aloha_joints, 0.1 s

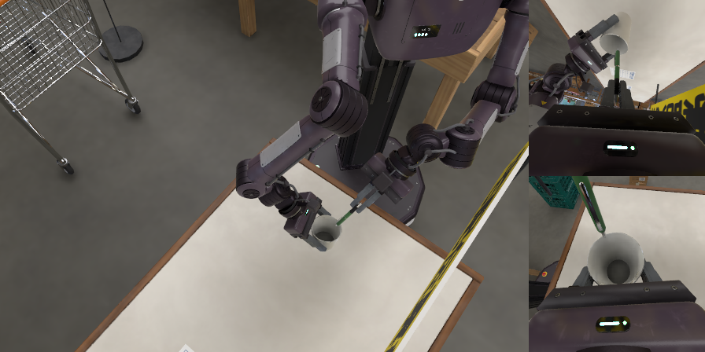R joints 90 9 140 84 83 -14 -69, 475 -293 133, 36 62 -69, 87 -50 0, 69. L joints 31 -10 -39 89 -60 -59 62, 472 -230 295, 31 -64 -70, 79 59 -19, 8. Torso joints 843. Camera 922 -468 1343, -47 2 -88, 11 99 -3
[0.542, -0.176, -0.685, 1.552, -1.049, -1.029, 1.087, 0.07, 1.577, 0.154, 2.441, 1.468, 1.442, -0.248, -1.205, 0.63, 0.843]

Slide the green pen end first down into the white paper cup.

[0.540, -0.173, -0.690, 1.553, -1.041, -1.026, 1.082, 0.05, 1.576, 0.154, 2.441, 1.468, 1.442, -0.249, -1.205, 0.60, 0.843]
